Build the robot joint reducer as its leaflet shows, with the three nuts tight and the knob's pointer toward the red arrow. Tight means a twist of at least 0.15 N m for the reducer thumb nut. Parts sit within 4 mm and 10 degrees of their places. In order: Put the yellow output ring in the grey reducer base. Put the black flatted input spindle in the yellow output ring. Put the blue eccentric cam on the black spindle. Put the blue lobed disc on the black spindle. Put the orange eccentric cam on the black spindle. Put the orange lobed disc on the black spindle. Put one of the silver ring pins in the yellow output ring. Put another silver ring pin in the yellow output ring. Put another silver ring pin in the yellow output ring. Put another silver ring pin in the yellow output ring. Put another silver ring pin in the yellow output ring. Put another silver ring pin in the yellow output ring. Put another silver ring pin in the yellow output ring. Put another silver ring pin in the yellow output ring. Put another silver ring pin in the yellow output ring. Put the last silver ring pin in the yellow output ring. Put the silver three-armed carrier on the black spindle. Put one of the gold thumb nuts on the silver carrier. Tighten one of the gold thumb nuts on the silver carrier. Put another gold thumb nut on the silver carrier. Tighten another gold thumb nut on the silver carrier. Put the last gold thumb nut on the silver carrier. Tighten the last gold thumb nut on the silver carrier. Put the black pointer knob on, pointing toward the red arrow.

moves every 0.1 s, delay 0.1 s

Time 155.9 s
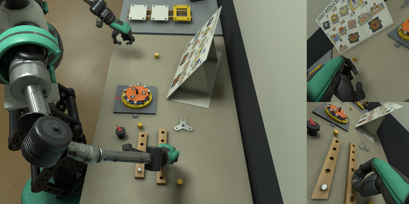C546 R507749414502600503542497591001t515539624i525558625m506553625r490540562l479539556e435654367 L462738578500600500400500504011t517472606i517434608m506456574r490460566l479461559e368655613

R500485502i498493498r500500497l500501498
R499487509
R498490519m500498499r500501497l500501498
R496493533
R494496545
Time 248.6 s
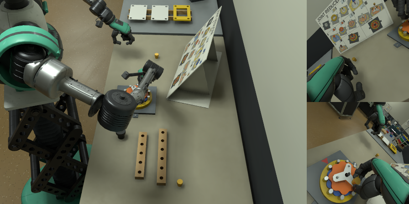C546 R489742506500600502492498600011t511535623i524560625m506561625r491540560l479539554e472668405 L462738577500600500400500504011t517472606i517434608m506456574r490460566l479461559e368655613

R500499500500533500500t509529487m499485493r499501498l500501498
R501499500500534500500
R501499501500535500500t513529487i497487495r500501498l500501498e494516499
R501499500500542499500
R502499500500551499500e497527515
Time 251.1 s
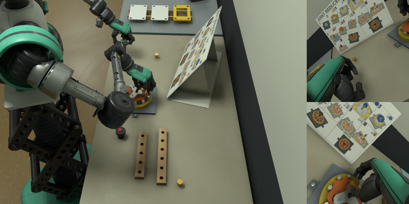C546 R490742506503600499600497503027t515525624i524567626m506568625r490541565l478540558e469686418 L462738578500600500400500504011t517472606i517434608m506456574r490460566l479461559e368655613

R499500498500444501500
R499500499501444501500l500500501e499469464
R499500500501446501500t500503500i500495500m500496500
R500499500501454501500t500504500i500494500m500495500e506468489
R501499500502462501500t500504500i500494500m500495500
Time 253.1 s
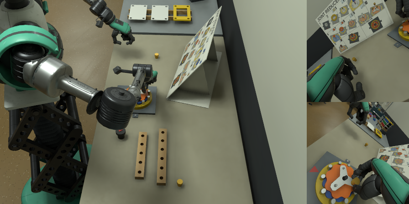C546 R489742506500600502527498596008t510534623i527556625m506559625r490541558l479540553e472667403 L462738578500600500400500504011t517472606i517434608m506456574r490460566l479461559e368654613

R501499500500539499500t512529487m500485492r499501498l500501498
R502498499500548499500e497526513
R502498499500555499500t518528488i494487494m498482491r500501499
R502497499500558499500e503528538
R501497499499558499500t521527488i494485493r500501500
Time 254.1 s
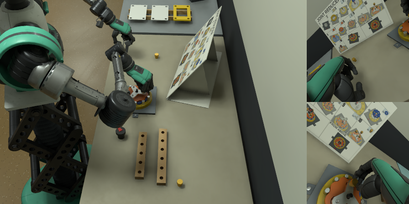C546 R490742504504600499597496474000t506541621i523557625m505551622r490542557l478541552e469690427 L462738577500600500400500504011t517472606i517434608m506456574r490460566l479461559e368655613

R498497505t508483504i500511500m501514503
R499498505t511486503i500506500l500500502
R500499502t508493501i500502500r500500502l501500502
Rt502500500
Rt499503500l500500502
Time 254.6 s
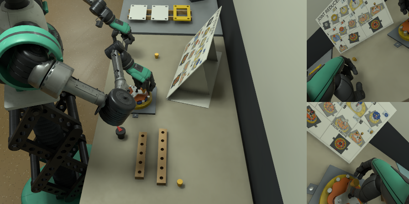C546 R490741506503600499597496475030t516523625i523568625m506567625r490540565l478540557e470689428 L462738578500600500400500504011t517472606i517434608m506456574r490460566l479461559e368655614

Rl500500502
hold
R500500500500487500500
R500502500500465500500
R500502499500450501500e503474454
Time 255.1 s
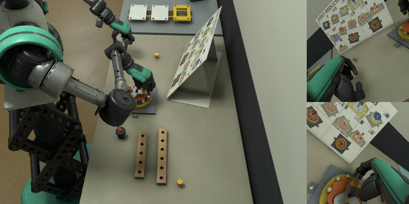C546 R490741506503600499599496490027t515526625i524568625m506568625r490540566l478539560e470687422 L462738578500600500400500504011t517472606i517434608m506456574r490460566l479461559e368655613

R500501498500444501500
R500500499501443501500
R499501499501443501500e499469468
R499499500501449501500
R500498500501458501500e506470492
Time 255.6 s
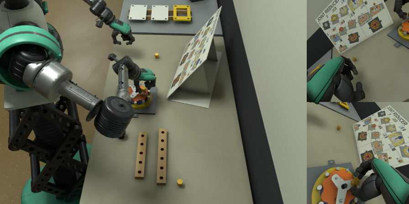C546 R490742505502600501561498579026t515526625i524568625m506568625r490540566l478539560e471671403 L462738577500600500400500504011t517472606i517434608m506456574r490460566l479461559e368655613

R501499500501464501500
R501500499501467501500t500504500i500497500m500497500
R501499499501469501500t500506500i500496500m500495500
R502499500501470501500i500495500m500495500
R501499501501470501500t500505500i500495500m500495500
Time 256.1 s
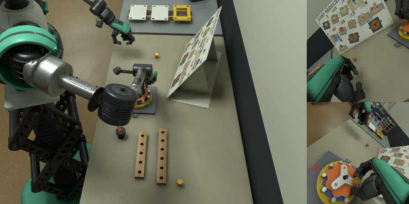C546 R490742506500600502502498600019t515530625i524565625m506564625r490540566l478539560e475662406 L462738578500600500400500504011t517472606i517434608m506456574r490460566l479461559e368655613

R500500502500465501500t500505500i500501500m500495500e499526512
R499500501500455501500t499501500i500501500m500495500
R498499500501457501500t500507498i499496499m500499499
R498499501501476501500t501519493i499489497m500493496r500500498l501500498
Rt503530487i498485495m500488493r500500497
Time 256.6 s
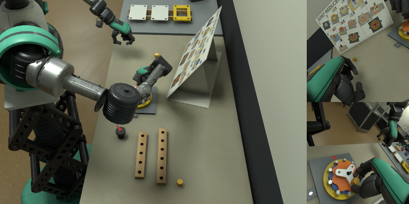C546 R490741506497600502439497579014t516532625i523562625m506560626r490540566l478539560e476671416 L462738578500600500400500504011t517472606i517434608m506456574r490460566l479461559e368655613

R499499500500499500500t502532486i498486495m499487494l501500497
R499499500500509499500t502532485i497485494m499487493r500500497
R499500500499530499500r500500497l500500498
R499500500499543499500t503530486i497486495r500500497l500500498
R500499500500541499500t505527488i498488496m500487494r500500497l500500498
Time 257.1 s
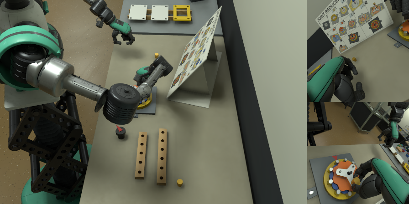C546 R490742506498600502453498588011t514534624i524560625m506560625r490540562l479539556e475670412 L462738578500600500400500504011t517472606i517434608m506456574r490460566l479461559e368655613

R501499500501535499500t508522491i499492497m500488495r500500497l500501498e497486484
R502499501501532499500t511525490i498491497m500486494l500501498
R502499500500532500500t513529487i497490496m499483492r500501498l500501498e498494493
R502499500500533500500t515530486i497490496r500501498l500501498
R502499500500534499500t518530487i497489496
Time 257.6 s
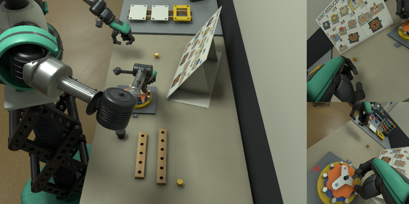C546 R489742506500600502517498599009t506536623i524558624m507562625r490540558l479541553e473665404 L462738578500600500400500504011t517472606i517434608m506456574r490460566l479461559e368655613

R500498500500537499500i497487495r500501499l500501499
R501498500499546499500t520528487e497525510
R498498502500554499500t511526488m499491496r499501499
R497497503500557499500t510527488i496482494m499493498r499501499e503529536
R496497504500557499500r499502499
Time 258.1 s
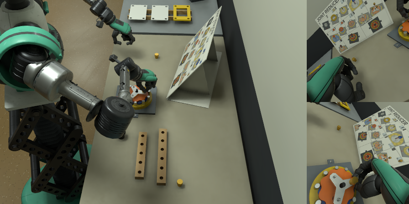C546 R491742505502600502587497549000t510543621i524559625m506552621r490542556l478542551e471680410 L462738577500600500400500504011t517472606i517434608m506456574r490460566l479461559e368655613

R495497504499557499500m500491496e501528553
R495497503499549500500t510522490r500501500e498523550
R495497504499527500500t509510496i499495497m500498498r500499502l501499502
Rt507491502i500507500m500507501r500499503l501497504
Rt505481504i501512501m501512502r500499506l501498507
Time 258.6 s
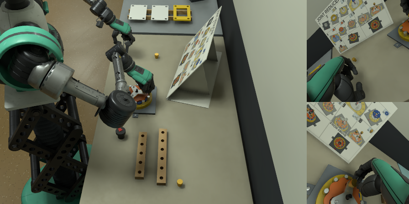C546 R491742504504600500597496475000t507546620i523555624m505556623r490542557l478541552e470689426 L462738577500600500400500504011t517472606i517434608m506456574r490460566l479461559e368655613

R496497506499498501500t506479504i501513502m501511502r500499505
R496498507t507477504i500508501l500500504
R497499506t511481502i500502500r500500502
Rt507494501r500500502l500500501
Rt502501500r500500502
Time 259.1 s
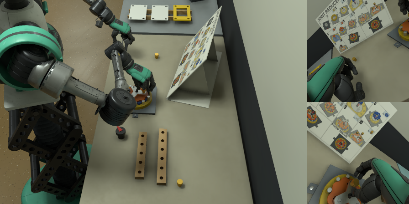C546 R490741506503600499597497476031t515522624i524568625m506568625r490541563l478539559e470689428 L461738578500600500400500504011t517472606i517434608m506456574r490460566l479461559e368655614

Rt500504501
Rt498504500r500499501
Rt499503500r500499501
R500499500t499500500i500502501m500502500
R500495500
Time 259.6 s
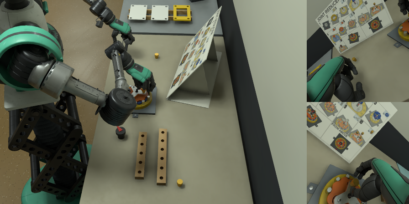C546 R490741506503600499597497476028t516525625i524568625m506568625r490540565l478539559e470689428 L462738577500600500400500504011t517472606i517434608m506456574r490460566l479461559e368655613

R500490500i500501500
R503488494500498500500
R507488487500495500500
R514492475500489500500i500501500
R522498463500483500500
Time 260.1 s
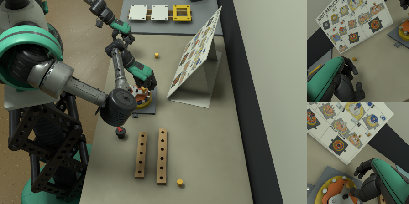C546 R491737503503600499598497480030t516525625i524569625m506570625r490540566l478539559e471686424 L462738578500600500400500504011t517472606i517434608m506456574r490460566l479461559e368655613

R526503455500480500500e489475438
R527505452500479500500e483472439
R527506451501479500500e476472442
R527506451501479501500
R528507451500478501500
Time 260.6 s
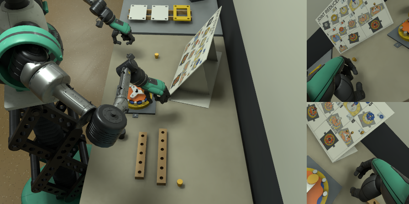C546 R506738478503600500598497519030t515524625i524570625m506570625r490540566l478539559e461671389 L462738577500600500400500504011t517472606i517434608m506456574r490460566l479461559e368654613

R528507451500478500500
R524507450501479500500
R520507449501479501500
R514506450501480501500
R509504454501482500500
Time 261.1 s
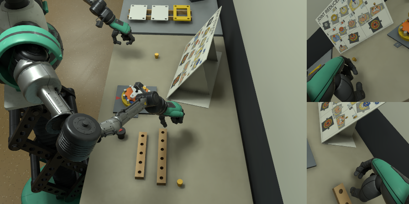C546 R518741451502600501583498556030t515524625i524570625m506570625r490540566l478539559e448661375 L462738578500600500400500504011t517472606i517434608m506456574r490460566l479461559e368654613

R505504456500483500500
R504505458500484500500
R504505459500484500500
R504505457500483500500
R504506453500481501500
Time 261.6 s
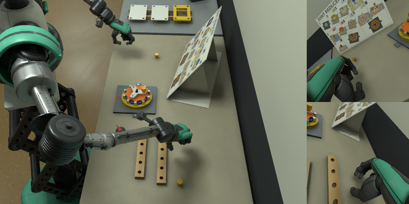C546 R521744428502600502562498578030t515524625i524570625m506570625r490540566l478539559e442658371 L462738578500600500400500504011t517472606i517434608m506456574r490460566l479461559e368654613

R504506449501480501500
R504505448501479500500
R504505454501481500500
R503506466500486500500
R502506479500491500500
